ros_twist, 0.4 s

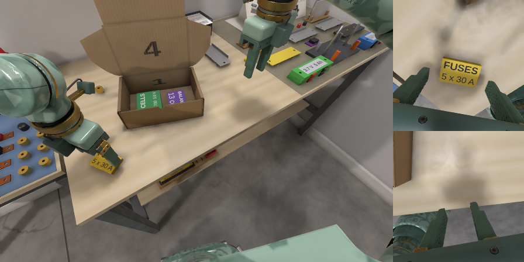R 535 -243 148, -1 0 -100, 42 -91 0, 38. L 435 174 48, 0 0 -100, -58 -82 0, 90. Base. Camera 207 -16 408, 55 -13 -82, -22 -98 0

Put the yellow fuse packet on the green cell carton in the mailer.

right_twist: {linear: {x: 0.000, y: 0.000, z: 0.000}, angular: {x: 0.00, y: 0.00, z: 0.00}}
right_gripper: {position: 0.038}
left_twist: {linear: {x: -0.002, y: -0.002, z: -0.014}, angular: {x: 0.00, y: 0.00, z: 0.00}}
left_gripper: {position: 0.090}
cmd_vel: {linear: {x: 0.000, y: 0.000}, angular: {z: 0.000}}
